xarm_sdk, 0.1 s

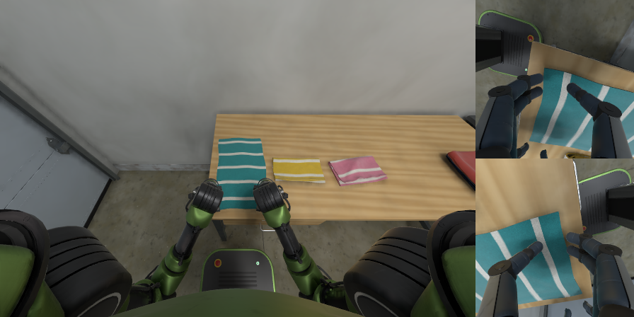R 357 -101 855, 0 0 -100, -98 19 0, 36, tips 0 -27 146, 12 26 146, -12 26 146. L 355 105 855, 0 -1 -100, 98 19 0, 36, tips 0 28 146, 12 -26 147, -12 -26 147. Base. Head 0 54. Camera 104 6 1534, 58 0 -81, 0 -100 0
right.set_servo_cartesian([357.3, -101.5, 855.2, -179.9, 0.0, -101.1])
right.set_gripper_position(243)
right.move_thumb(0.0, -27.4, 145.6)
right.move_index(11.5, 25.7, 146.2)
right.move_middle(-11.5, 25.7, 146.2)
left.set_servo_cartesian([354.9, 105.1, 855.0, 179.9, 0.4, 100.8])
left.set_gripper_position(245)
left.move_thumb(0.0, 27.5, 145.6)
left.move_index(11.5, -25.9, 146.8)
left.move_middle(-11.5, -26.1, 147.0)
base.move(0.0, 0.0, 0.0)
head.move(0.1, 54.4)

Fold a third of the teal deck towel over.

right.set_servo_cartesian([357.1, -104.0, 854.9, -179.9, 0.2, -101.1])
right.move_thumb(0.0, -27.3, 144.8)
right.move_index(11.5, 26.0, 146.2)
right.move_middle(-11.5, 26.5, 146.2)
left.set_servo_cartesian([354.7, 102.7, 855.4, 179.9, 0.2, 100.8])
left.set_gripper_position(244)
left.move_thumb(0.0, 27.0, 144.9)
left.move_index(11.5, -26.4, 146.1)
left.move_middle(-11.5, -26.6, 146.2)
base.move(0.0, -1.0, 0.0)
head.move(-0.1, 54.4)
